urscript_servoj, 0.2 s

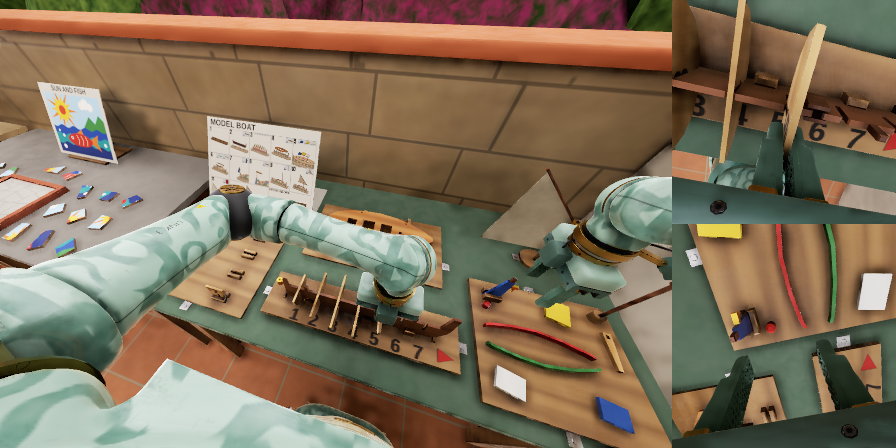R joints 98 59 -99 109 119 -99 -11, 453 -295 169, 0 0 -100, -100 -2 0, 55. L joints 75 11 -92 108 104 -111 -46, 340 -16 85, -1 0 -100, 1 -100 0, 4. Torso joints 348. Base. Head 17 47. Camera 139 23 571, 65 20 -73, 29 -96 0
servoj([1.7157, 1.0277, -1.7349, 1.8980, 2.0684, -1.7254, -0.1893]) # right
rq_move(128) # right
servoj([1.3108, 0.1937, -1.6071, 1.8863, 1.8215, -1.9311, -0.8061]) # left
rq_move(245) # left
set_torso([0.348])
set_base([0.000, 0.000, 0.0000])
set_head([0.2989, 0.8241])

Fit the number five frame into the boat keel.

servoj([1.2979, 0.1934, -1.6102, 1.8777, 1.8035, -1.9247, -0.8168]) # left
rq_move(254) # left
set_base([0.000, 0.000, 0.0004])
